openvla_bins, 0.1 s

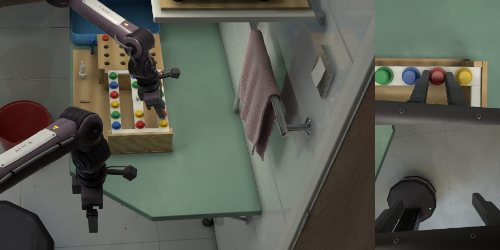R -226 196 1460, -9 65 76, 10 76 -64, 110. L -84 -47 1962, 25 61 75, 5 76 -64, 25. Base. Camera 2317, 9 -65 -76

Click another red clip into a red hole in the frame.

128 128 128 128 128 128 255 128 128 128 128 128 128 87 128 128 128
